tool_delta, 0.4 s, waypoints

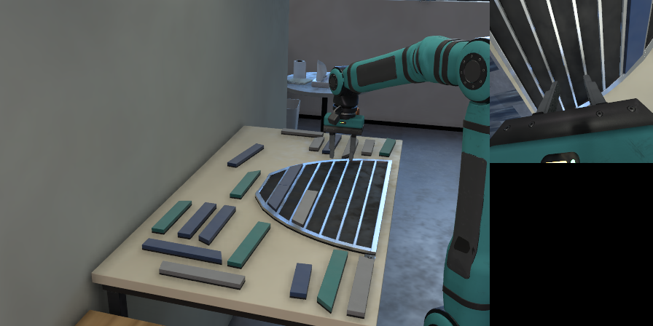R 285 577 1508, 0 100 -1, -95 0 30, 46. Camera 1449, 0 37 93, 100 1 0

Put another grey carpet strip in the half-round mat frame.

R344468501500499500500
